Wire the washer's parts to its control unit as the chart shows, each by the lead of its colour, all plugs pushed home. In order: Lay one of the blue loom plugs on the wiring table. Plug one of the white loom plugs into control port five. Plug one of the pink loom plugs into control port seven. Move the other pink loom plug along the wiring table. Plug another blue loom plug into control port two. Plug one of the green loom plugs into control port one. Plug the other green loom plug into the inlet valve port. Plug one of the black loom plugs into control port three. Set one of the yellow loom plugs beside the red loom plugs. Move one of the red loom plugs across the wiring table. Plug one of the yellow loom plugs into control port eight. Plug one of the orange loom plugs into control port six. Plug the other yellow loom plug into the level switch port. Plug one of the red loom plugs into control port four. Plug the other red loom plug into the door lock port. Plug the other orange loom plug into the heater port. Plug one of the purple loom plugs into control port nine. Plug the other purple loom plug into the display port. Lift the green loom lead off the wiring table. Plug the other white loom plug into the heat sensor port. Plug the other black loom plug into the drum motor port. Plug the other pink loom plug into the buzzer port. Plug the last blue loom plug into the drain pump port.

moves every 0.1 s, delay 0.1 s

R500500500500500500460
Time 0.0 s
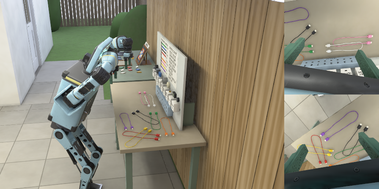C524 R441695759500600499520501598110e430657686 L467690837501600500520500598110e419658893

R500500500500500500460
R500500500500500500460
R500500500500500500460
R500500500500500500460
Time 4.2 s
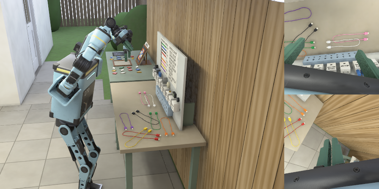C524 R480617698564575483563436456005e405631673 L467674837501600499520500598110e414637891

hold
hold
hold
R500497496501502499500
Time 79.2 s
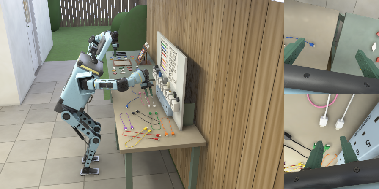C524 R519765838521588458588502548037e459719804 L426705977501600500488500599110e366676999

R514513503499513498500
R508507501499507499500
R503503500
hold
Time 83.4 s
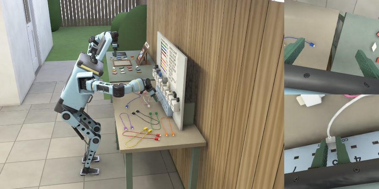C524 R531774838547588507486500599019e449724781 L426705977501600500488500599110e366676999

R503501499
R506502498
R508501499
R510500500
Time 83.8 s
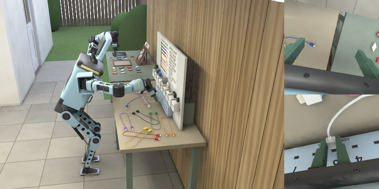C524 R533775837547588507486500599019e450725783 L426705977501600500488500599110e366676999

R509500501
R509500501
R510500502
R514501502
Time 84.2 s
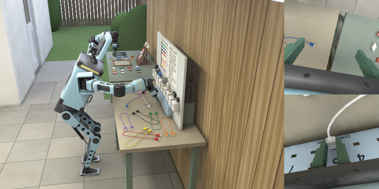C524 R536774838546588507486500599019e452725786 L426705977501600500488500599110e366676999

R516502502
R514502501
R508502500
R503502499
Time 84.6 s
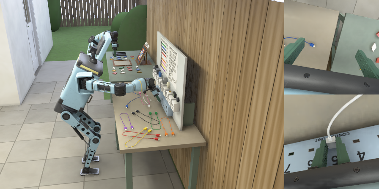C524 R538774838545589507486500599019e453725788 L425704976502600500488500599110e366676999

R502502499
hold
hold
hold
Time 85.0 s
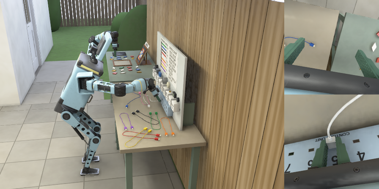C524 R538774838547588507486500599019e452725787 L426705977501600500488500599110e366676999

R501501500500500500500
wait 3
R500500500
hold
hold
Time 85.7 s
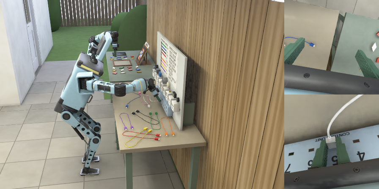C524 R538774838547588507486500599019e452725787 L426705977501600500488500599110e366676999

hold
R500500500500500500511
hold
hold
hold
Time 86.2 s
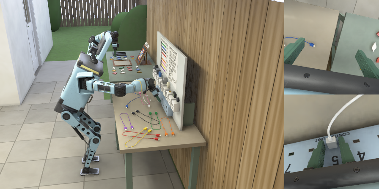C524 R538774838547588507486500599030e452725787 L426705977501600500488500599110e366676999

hold
R498496499
R493489498
R485481496500501500500
R475476493500503502500
R467474490500504504500
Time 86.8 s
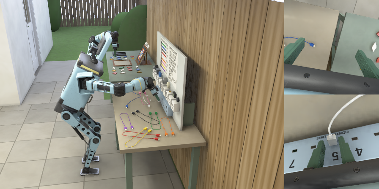C524 R533769837546588506487500599030e449721782 L426705977501600500488500599110e366676999

R461474489501505505500
R459475488501505505500
R458476488500506505500
R457476488500506506500
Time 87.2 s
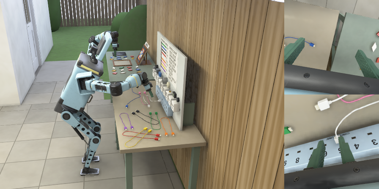C524 R516757832541591504494498600030e442717772 L426705977501600500488500599110e366676999

R457476488500506506500
R457475487500505506500e483486485
R457476487500505506500
R457476488500506506500
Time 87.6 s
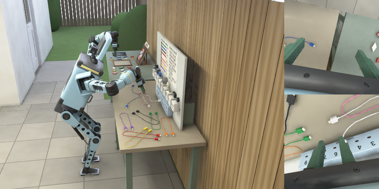C524 R498747827535594500503498600030e434712765 L426705977501600500488500599110e366677999

R457475488500506506500
R457475488500506506500
R457475487500506506500
R460477489500505506500
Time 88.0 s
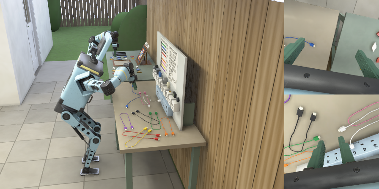C524 R479736822528596498512499599030e427709760 L426705977501600500488500599110e366677999

R464480490500505505500e486491492
R471484492500504504500
R480488494500503503500
R488494497500501503500
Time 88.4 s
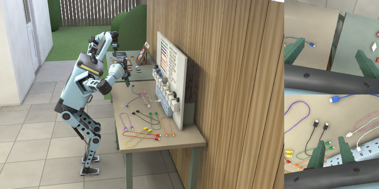C524 R465728818522597496518500598030e422706757 L426705977501600500488500599110e366676999

hold
hold
hold
R500500500
